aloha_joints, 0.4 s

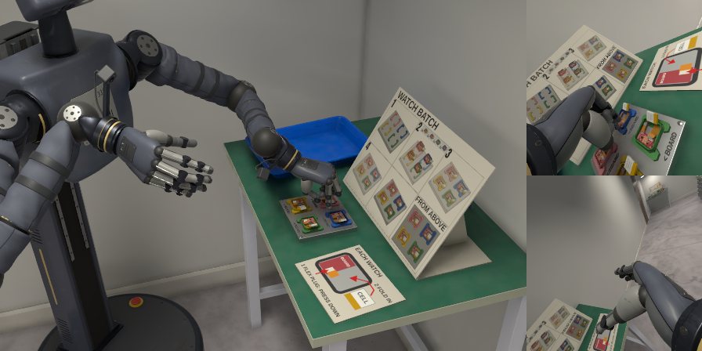R joints 59 52 -34 141 33 -89 128, 515 -167 394, 66 65 -38, 72 -70 5, 96, tips 15 -12 123, 21 106 124, 4 106 125, -13 107 122, -28 104 102. L joints 40 45 -56 109 6 -71 64, 603 233 56, 31 11 -94, -94 -11 -32, 0, tips 21 -44 80, 18 -46 124, 6 -43 74, -10 -40 66, -22 -38 60. Torso joints 668. Base. Camera 1053 -898 933, -41 73 -54, 88 47 -4
[0.700, 0.786, -0.969, 1.900, 0.109, -1.237, 1.117, 0.00, 0.021, -0.044, 0.080, 0.018, -0.046, 0.124, 0.006, -0.043, 0.074, -0.010, -0.040, 0.066, -0.022, -0.038, 0.060, 1.034, 0.909, -0.586, 2.464, 0.576, -1.551, 2.243, 1.00, 0.015, -0.012, 0.123, 0.021, 0.106, 0.124, 0.004, 0.106, 0.125, -0.013, 0.107, 0.122, -0.028, 0.104, 0.102, 0.668, 0.000, 0.000, 0.000]

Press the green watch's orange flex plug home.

[0.660, 0.742, -1.028, 2.035, 0.013, -1.388, 1.190, 0.00, 0.021, -0.045, 0.080, 0.017, -0.048, 0.124, 0.006, -0.043, 0.074, -0.010, -0.040, 0.067, -0.022, -0.038, 0.060, 1.037, 0.907, -0.587, 2.463, 0.576, -1.554, 2.242, 1.00, 0.015, -0.012, 0.123, 0.021, 0.106, 0.124, 0.004, 0.106, 0.125, -0.013, 0.107, 0.122, -0.028, 0.104, 0.102, 0.667, 0.000, 0.000, 0.000]
